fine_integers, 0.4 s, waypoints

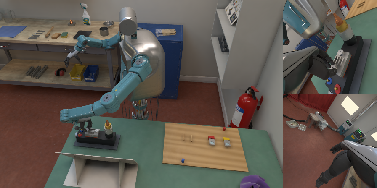R 472 -315 249, 0 0 -100, 100 0 0, 96, tips 15 -12 123, 21 106 124, 4 106 125. L 438 304 121, 0 0 -100, 79 61 -1, 13, tips 19 -33 123, 24 -61 125, 6 -60 125. Base. Camera 339 1417 1283, -19 -75 -64, -97 25 -1
47183,-31523,24896,22204,22214,-12,9600,1503,-1200,12308,2121,10562,12426,405,10631,12533,43835,30358,12109,-13819,-28182,78,1278,1885,-3262,12330,2360,-6092,12512,571,-5989,12461,0,0,0

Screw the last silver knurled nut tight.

47169,-31485,24923,22205,22219,-4,9600,1500,-1198,12309,2123,10560,12426,403,10630,12534,43822,30364,11982,-15080,-27520,56,2,1703,-5017,11767,2237,-5107,12243,550,-5164,12134,9,-7,-4
